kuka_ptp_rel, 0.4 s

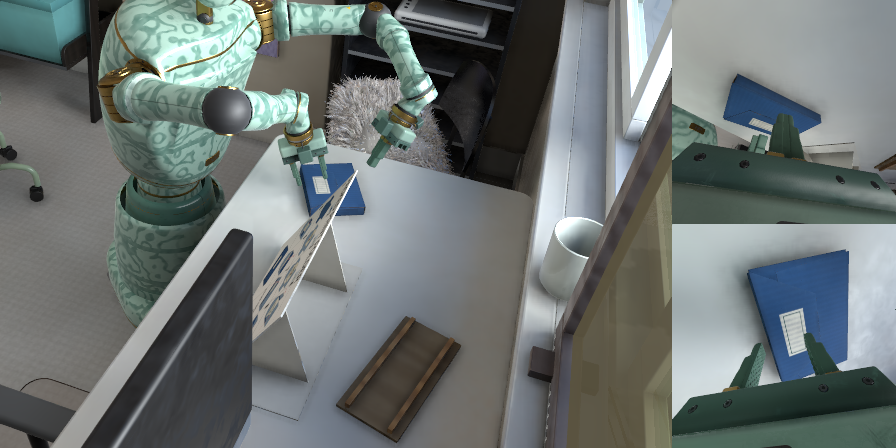R joints 128 12 -115 118 100 -66 -4, 458 20 54, 21 18 -96, 73 62 28, 55. L joints 116 36 -107 83 154 -86 122, 569 134 82, -25 -44 -86, 86 -51 1, 0. Torso joints 151. Base. Camera 1115 -1161 1065, -33 68 -65, 86 50 9

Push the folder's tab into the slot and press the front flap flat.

R: PTP_REL {A1 8.01, A2 3.64, A3 4.86, A4 3.49, A5 11.22, A6 -3.38, A7 -2.17}
R: GRIP(65.3)
L: PTP_REL {A1 5.92, A2 8.02, A3 0.22, A4 8.00, A5 3.51, A6 -4.84, A7 3.76}
L: GRIP(40.0)
